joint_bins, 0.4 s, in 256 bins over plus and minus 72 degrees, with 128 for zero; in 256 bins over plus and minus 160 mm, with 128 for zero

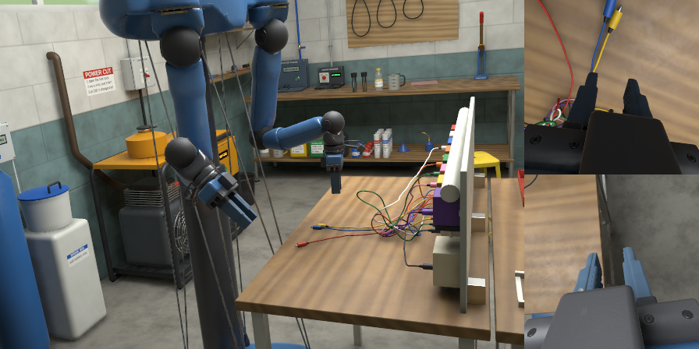R joints 52 -9 129 40 -99 -56, 391 -384 254, 65 20 -73, 30 -95 0, 28. L joints -4 -20 128 0 -109 -151, 300 202 142, -1 0 -100, -41 91 0, 34. Torso joints 841. Base. Camera 1142 -1276 681, -59 76 -27, 80 59 -10

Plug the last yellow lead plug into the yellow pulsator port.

127 127 130 127 128 129 77 131 129 124 131 127 122 91 128 128 128 128
